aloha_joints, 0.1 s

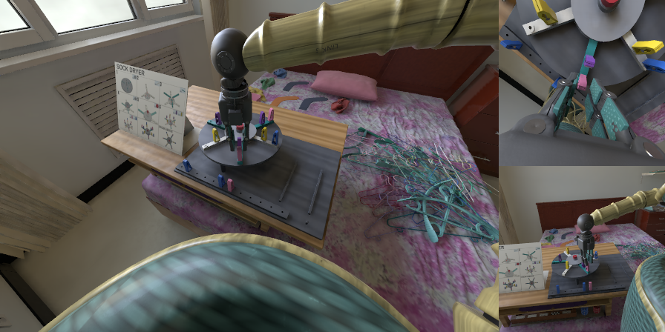R joints 123 8 82 112 120 76 74, 472 208 182, 0 0 -100, 40 -92 0, 24. Torso joints 479. Camera 122 29 524, 60 25 -76, 38 -93 0
[2.154, 0.145, 1.438, 1.963, 2.100, 1.335, 1.300, 0.22, 0.479]

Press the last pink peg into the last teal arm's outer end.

[2.188, 0.145, 1.452, 1.972, 2.137, 1.336, 1.369, 0.22, 0.479]
